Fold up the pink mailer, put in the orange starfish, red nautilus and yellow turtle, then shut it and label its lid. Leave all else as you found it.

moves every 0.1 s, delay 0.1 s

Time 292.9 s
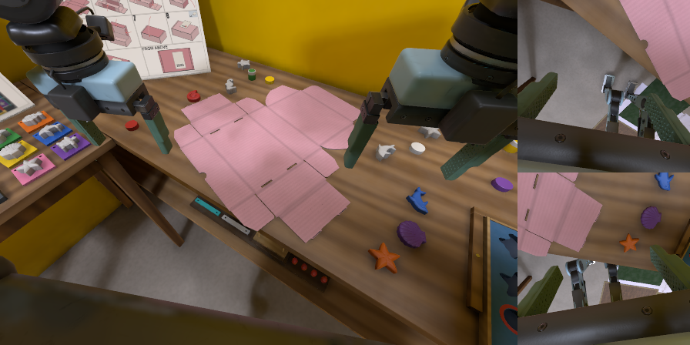C554 R546553290500600500599500485110e616509261 L450564310500600500599500485110e379520281 E509553

hold
B500501499
B500504497
B500508493
B500512489
B499516486
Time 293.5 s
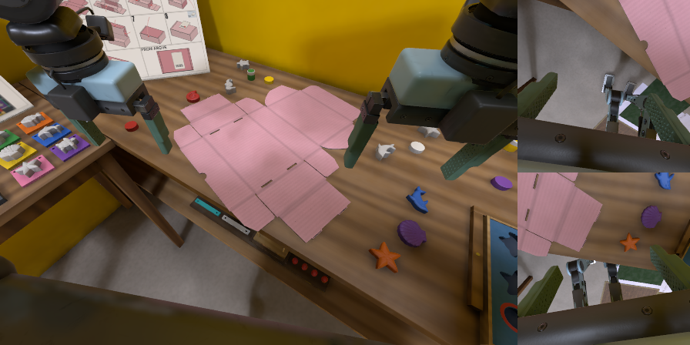C554 R546553290500600500599500485110e616509261 L450564310500600500599500485110e379520281 E509553

B499520483
B500523479
B500526476
B500529474
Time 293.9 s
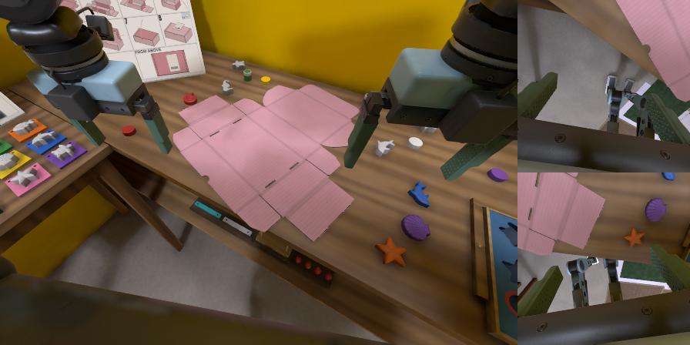C554 R546553290500600500599500485110e616509261 L450564310500600500599500485110e379520281 E509553

B499532473
B499534470
B500536468
B500537467
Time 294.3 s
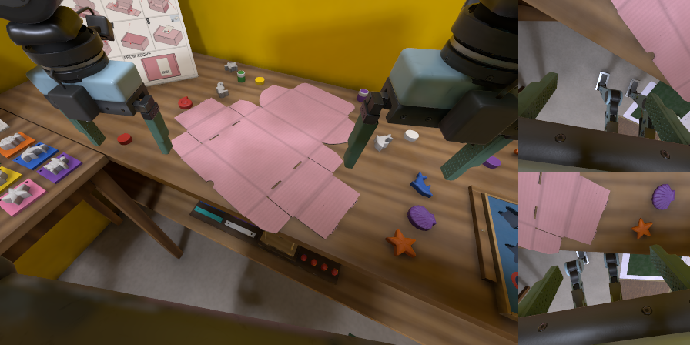C554 R546553290500600500599500485110e616509261 L450564310500600500599500485110e379520281 E509553

B500538467
B500539466
B500539466
B500539466
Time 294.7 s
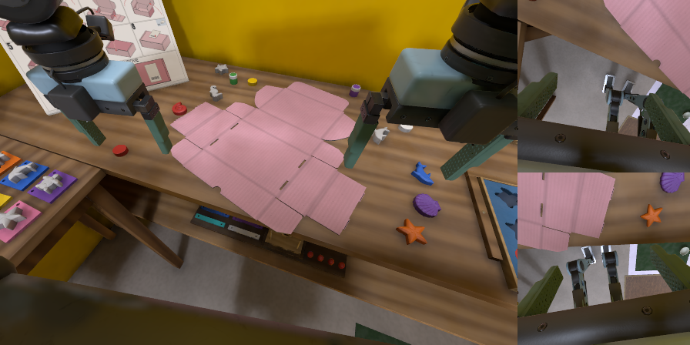C554 R546553290500600500599500485110e616509261 L450564310500600500599500485110e379520281 E509553

B500538466
B500536467
B499535469
B499533471
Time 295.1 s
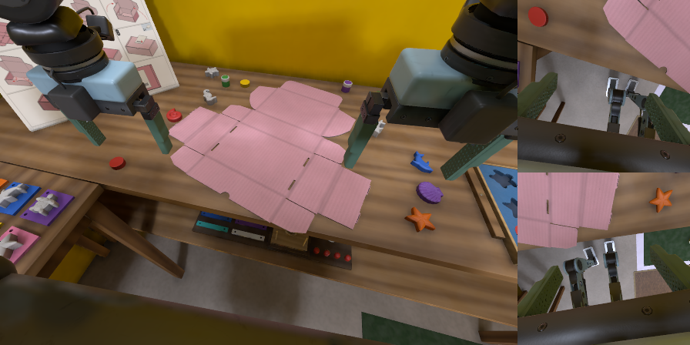C554 R546553290500600500599500485110e616509261 L450564310500600499599500485110e379520281 E509553

B500531473
B500528475
B500525477
B500522480
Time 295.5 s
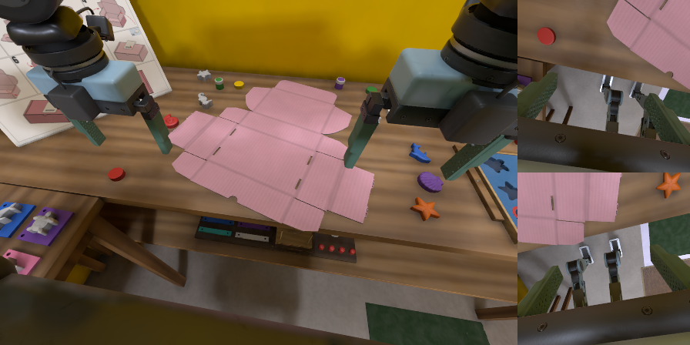C554 R546553290500600500599500485110e616509260 L450564310500600499599500485110e379520281 E509553

B499519484
B499515487
B500511490
B500507494
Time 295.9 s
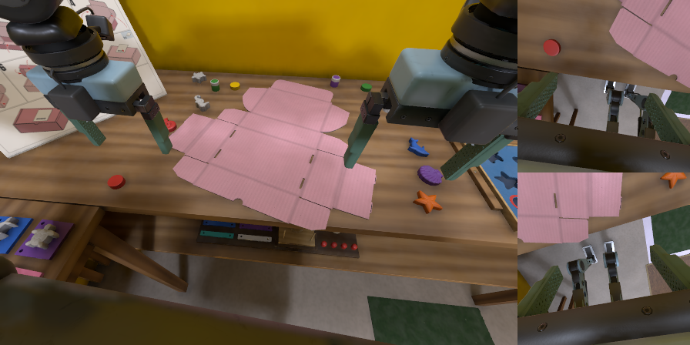C554 R546553290500600500599500485110e616509261 L450564310500600499599500485110e379520281 E509553

hold
hold
hold
hold
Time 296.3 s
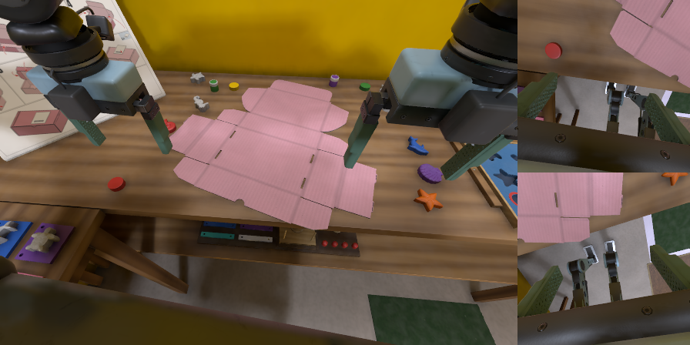C554 R546553290500600500599500485110e616509261 L450564310500600499599500485110e379520281 E509553

hold
E499500
E483497
E455493
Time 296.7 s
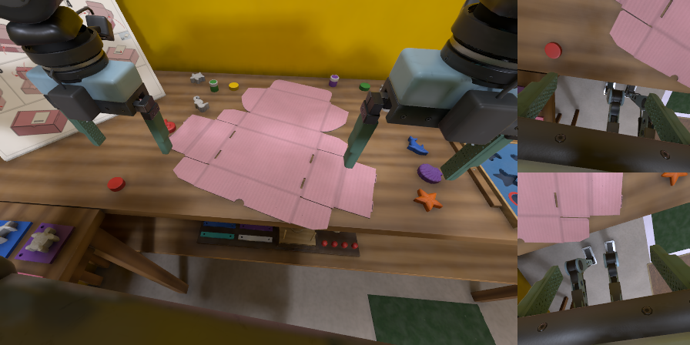C554 R546553290500600499599500485110e616509261 L450564310500600500599500486110e379520280 E509553

E422488
E399484
E394483
E412486
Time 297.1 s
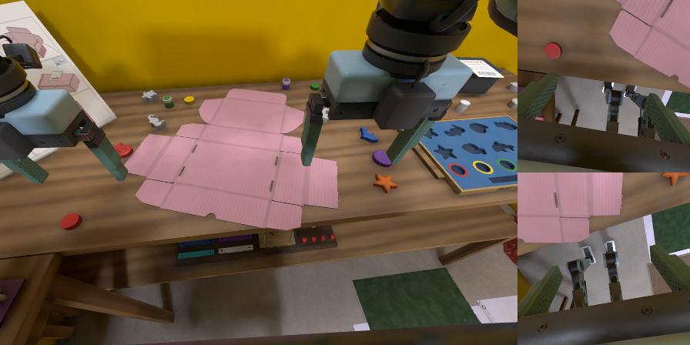C551 R529554298500600500599500512110e604510289 L431565293500600499599500512110e370521246 E494551

E445491
hold
hold
hold
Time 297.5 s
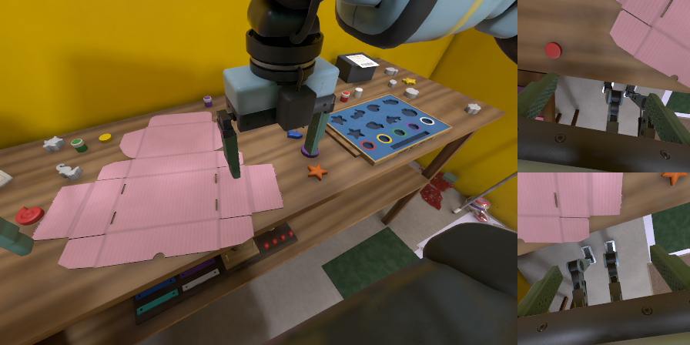C549 R507555303500600500591500541110e582511316 L415566268500600500591500541110e371522206 E477548

hold
hold
hold
R495511515500502500460 L494507518500502500460
R489523531500505500460 L488513536500504500460
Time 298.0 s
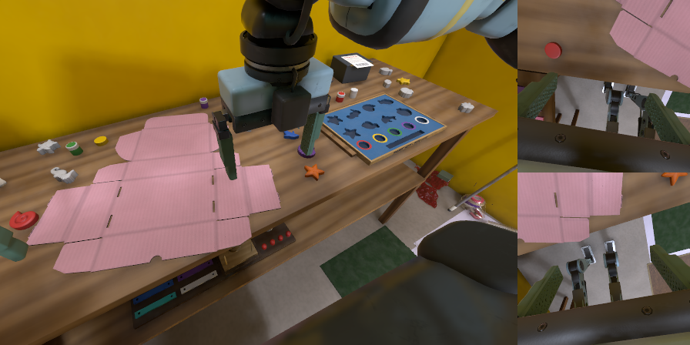C548 R506555303500600500591500541110e581511317 L414566268500600500591500541110e371522205 E476548

R486529539500506500460 L485517545500505500460
R486528538500505500460e490514506 L484517544500505500460e508504528
R488527536501505500460e490512505 L485516542501504500460e510503529
R488527536501506500460e488514505 L485515543501504500460e511505530
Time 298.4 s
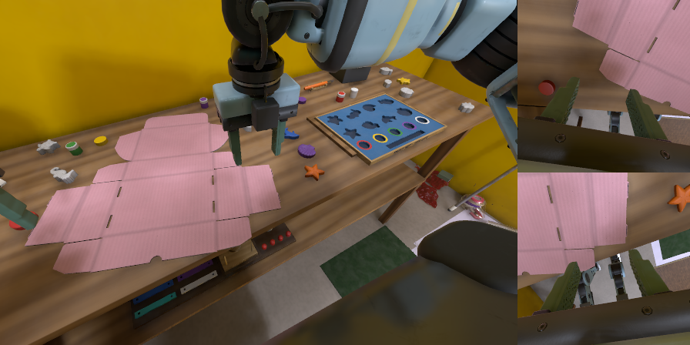C549 R500567319500600499594500534054e578518319 L408573286501600499594500535053e374524216 E476548

R487528537501506500460e486515505 L485516544501505501460e513506531
R486528538500506501467e484516505 L485517544500505501469
R487527537501505501500e484514504 L485516543501505500500
R487527537501505500500 L485516543501505500500
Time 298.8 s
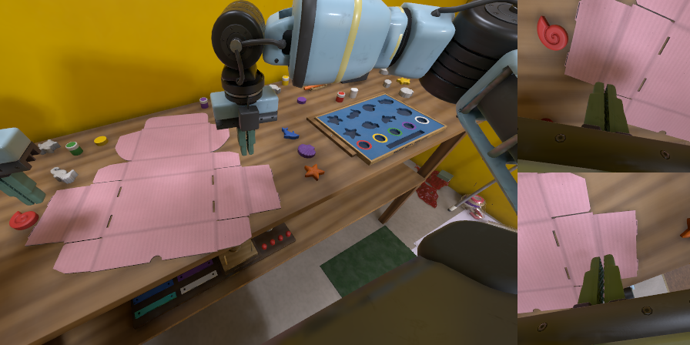C549 R495579334500600499597500525000e571524321 L402580305500600499596500528000e380527229 E476548

R487527537501505500500 L485516543501505500500
R488526534501505500500 L486516543501504500500
R493516521 L487514539501504501500
R497505508501501501500 L489511534501504501500
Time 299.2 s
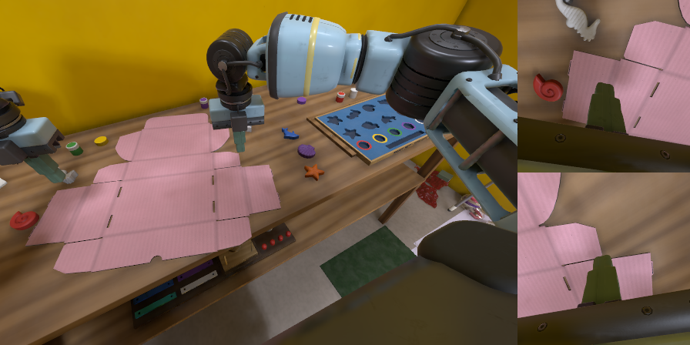C549 R490591349501600500598499518000e562531322 L396588323501600499598499522000e389532244 E476548

L491509527501503500500
L494505516
hold
L499500501
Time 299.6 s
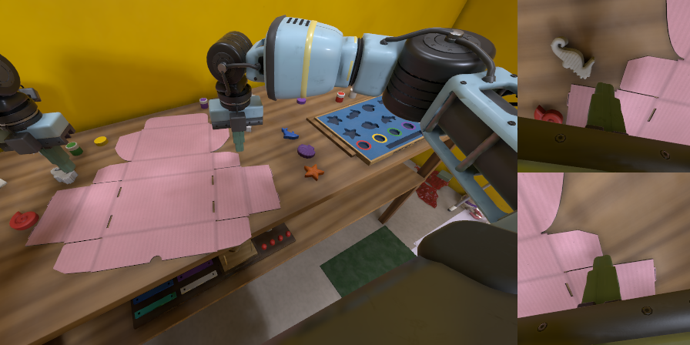C549 R489591350500600500598500518000e561532322 L392591332501600500598499518000e401536255 E476548

hold
R500502500 L501502501
R502510501 L504510503
R505518501 L507518504
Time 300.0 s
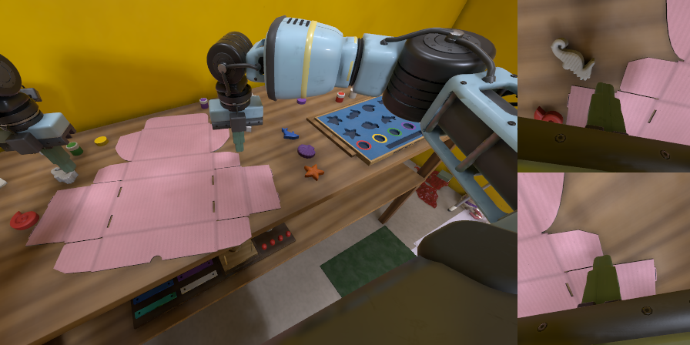C548 R489591350500600501598500518000e561532323 L393591333500600500598500518000e402536255 E476548

R506522501 L509521505
R505522501 L508521505
R503518501 L505517503
R500513500 L502513501
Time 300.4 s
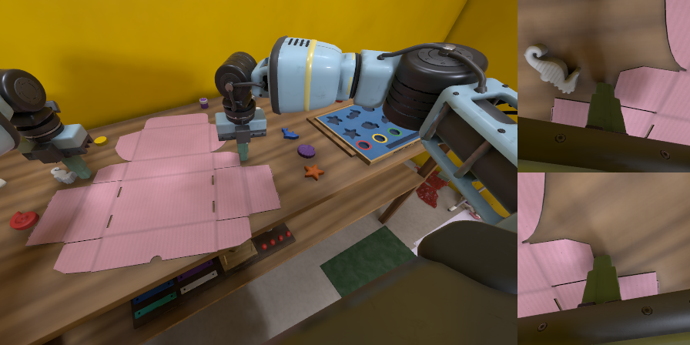C548 R491600350500600500598500518000e563536323 L396600334501600500598499518000e404540257 E476548

R496506499 L504506501
R493507499 L506503502
R493507499499500500500 L506503502
R493507499
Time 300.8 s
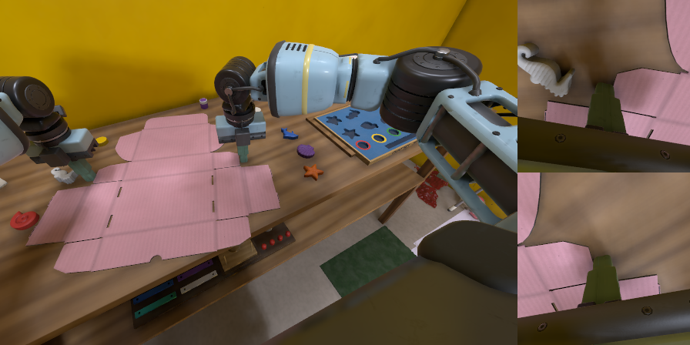C548 R491601351501600501598499518000e562537324 L397602335500600500598500518000e404542258 E476548

hold
hold
R492506499 L502503502
R491506499 L503503502
hold
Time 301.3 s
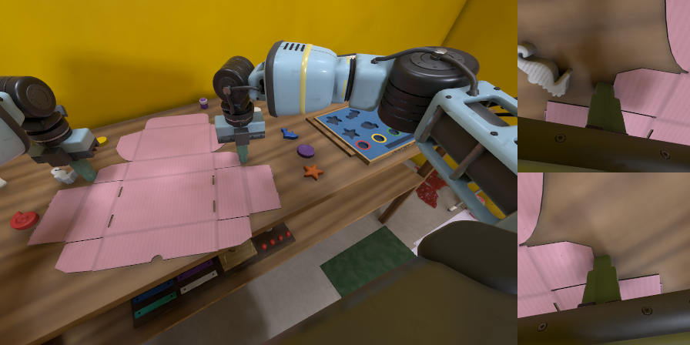C548 R491601351502600500598498518000e561537323 L397602335500600500598500518000e404542258 E476548

hold
R490506498 L504503502
R489507498 L505503502
L506503502
L506503502500501499500
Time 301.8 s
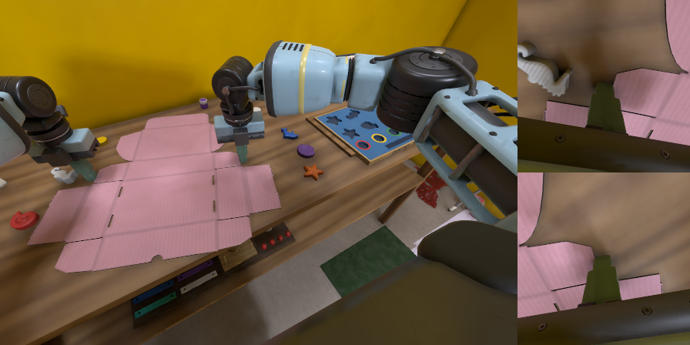C548 R491601351502600500598498518000e560537323 L397602335499600500598501519000e404542258 E476548

hold
hold
R493498499500500503500 L503496502e501493502
R496490499500501503500 L502489501500502498500
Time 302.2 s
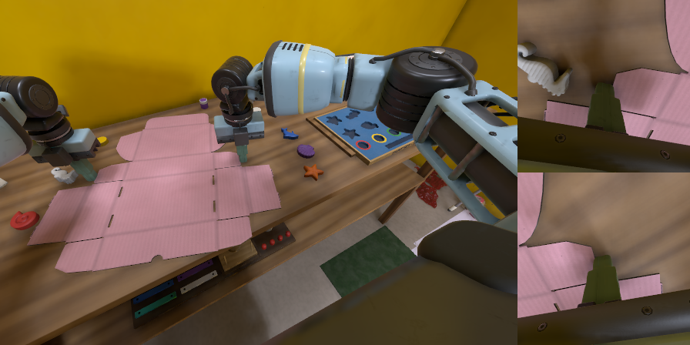C548 R491601351503600500598497518000e560537323 L397602335498600500598502518000e404542258 E476548

R496483499 L504483501
R495480498 L508482500
R492482498 L509482502
R491484499e493490499 L508485502
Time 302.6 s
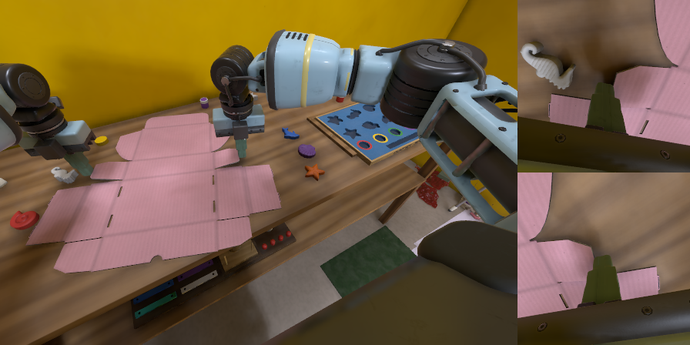C548 R490596350501600500599499517000e561535323 L398596335499600500599501517000e405538258 E476548

R499493500e502492499 L502493501
R507503501e509498500 L494503499
R510513502e510506501 L491514498
R507520501 L492520499
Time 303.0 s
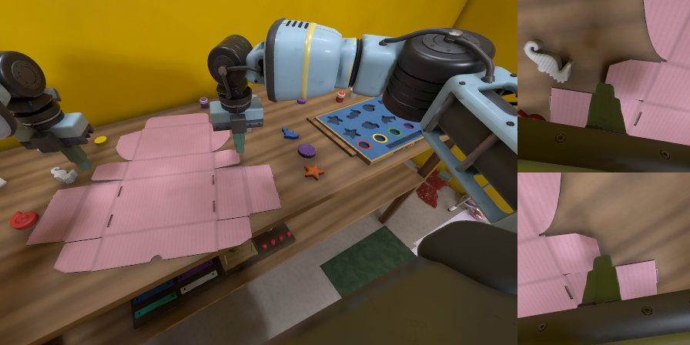C548 R490593350500600500599500517000e562532323 L399593335500600500599500517000e405536258 E476548

R502520500 L496520500
R499514500 L500514500
R497506500 L504506500
R495500499 L505500500
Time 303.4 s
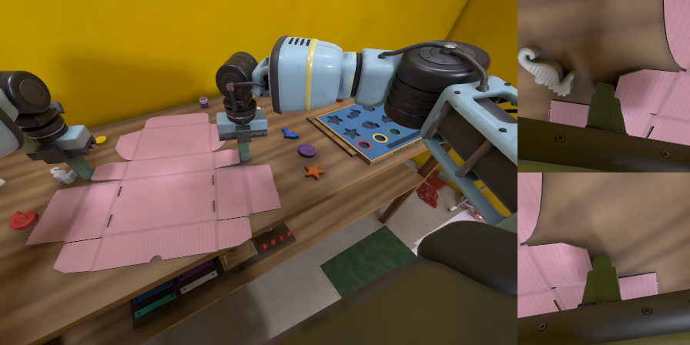C549 R492600350500600500599500517000e563536323 L397600335500600500599500517000e405540258 E476548

R494493499 L505493501
R493486498 L507487502
R489481498 L512481502
R484478497 L517478503
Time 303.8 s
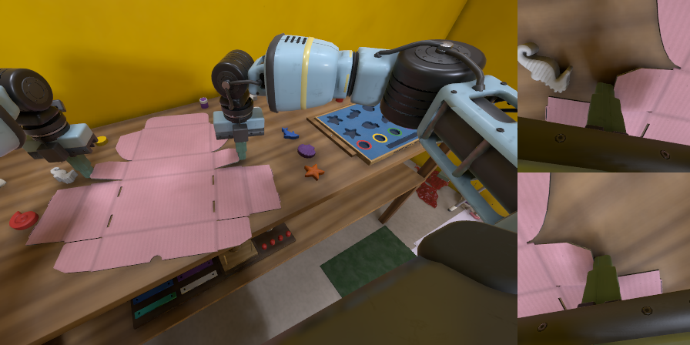C548 R490598350501600500599499517000e561535323 L399598335500600500599500517000e405539258 E476548

R478479496 L522479504
R473482495 L527483505
R468488494 L532489506
R466494494 L534495506e512492507
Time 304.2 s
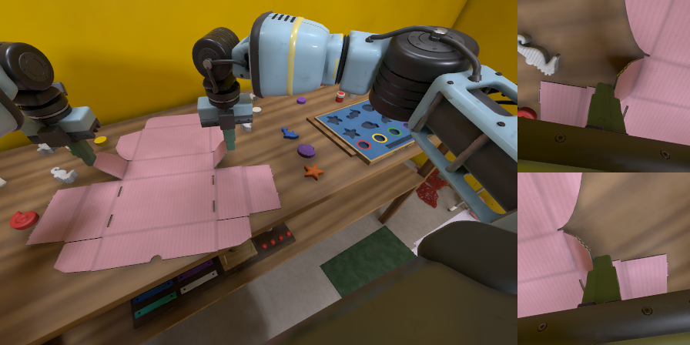C548 R482588349500600500599500517000e554531322 L406589336500600500599500517000e406535259 E476548

R467501494 L534501506e513496507
R468509495 L532508506
R472517496 L528517505
R477522497 L522522504
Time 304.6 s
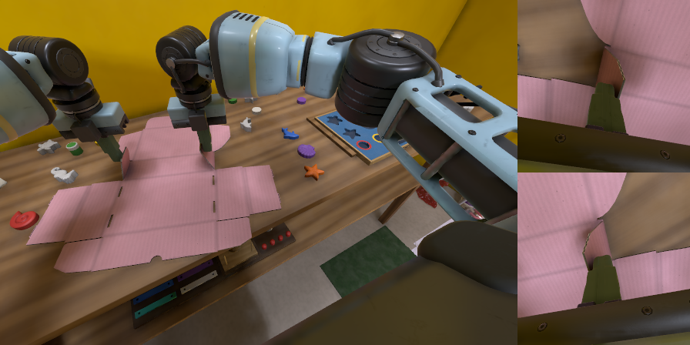C548 R468589346500600500599500517000e540532319 L421589339500600500599500517000e412534262 E476548

R484522498 L515522503
R490518499 L510518502
R496511499 L505511501
R500503499 L500503500
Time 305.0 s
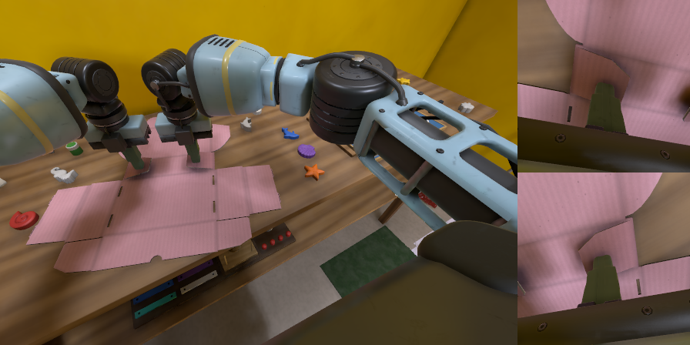C548 R461597345500600500599500517000e532537316 L428598340500600500599500517000e415538264 E476548

R507486501 L492486499
R516471502 L484471497
R528467502 L473467492
R538475499 L466475486e476485486
